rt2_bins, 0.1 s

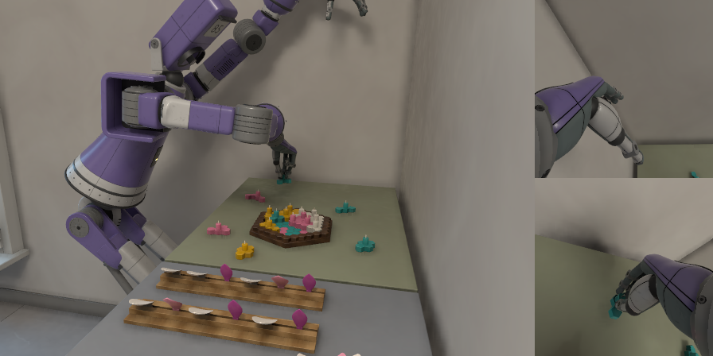R 443 125 871, 1 0 -100, 62 79 0, 7, tips 15 35 124, 24 59 126, 6 56 126, -10 41 60. L 634 136 1399, 22 -21 -95, -96 -22 -18, 96, tips 15 12 123, 21 -106 124, 4 -106 125, -13 -107 122. Base. Camera 507 -1271 1251, -8 96 -27, 100 9 1

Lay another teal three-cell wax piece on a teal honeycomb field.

0 130 108 132 128 128 148 255 128 128 128 128 128 128 128 128 128 128 128 128 128 128 128 128 128 128 0 128 128 128 128 128 128 128 128 128 128 128 128 128 128 128
